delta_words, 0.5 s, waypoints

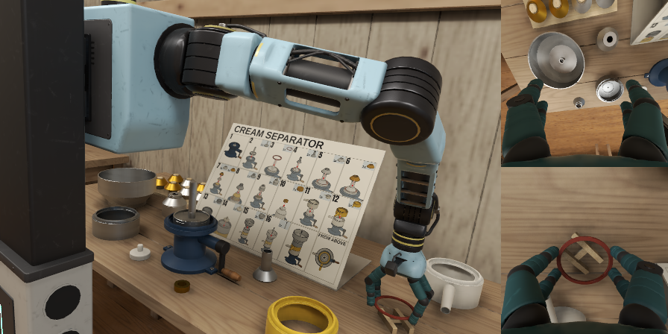R 341 431 707, 0 100 0, -78 0 62, 70, tips 19 -43 131, 19 43 131, -19 44 131, -19 -44 131. L -345 170 1234, 0 100 0, 68 0 -74, 112, tips 19 66 131, 19 -66 131, -19 -66 131, -19 66 131. Base. Camera 473, 2 22 97, 100 -9 0

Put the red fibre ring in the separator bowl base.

R left 155 up 105 away 69 tipaway 0 close 15t500505500i500492500m500491500r500508500 L left 1 tipaway 0 B500500500
